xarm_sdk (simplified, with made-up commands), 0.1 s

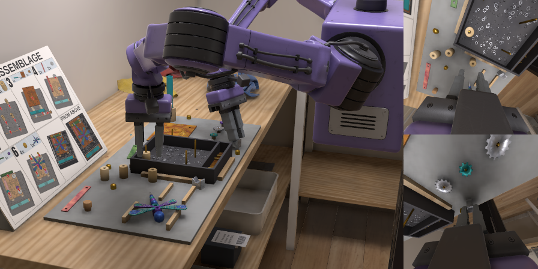R 351 -108 45, -34 16 -93, -42 -91 0, 14. L 479 160 90, 0 0 -100, -96 -28 0, 31. Base. Camera 11 1278 597, 28 -89 -36, -95 -30 1
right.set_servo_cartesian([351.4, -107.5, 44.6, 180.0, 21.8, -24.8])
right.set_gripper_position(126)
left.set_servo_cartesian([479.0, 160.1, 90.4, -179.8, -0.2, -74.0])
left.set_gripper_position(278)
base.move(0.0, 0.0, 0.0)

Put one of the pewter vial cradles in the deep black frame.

right.set_servo_cartesian([351.3, -103.4, 76.9, 180.0, 21.8, -24.1])
right.set_gripper_position(78)
left.set_servo_cartesian([478.7, 160.2, 90.6, -179.8, -0.2, -74.0])
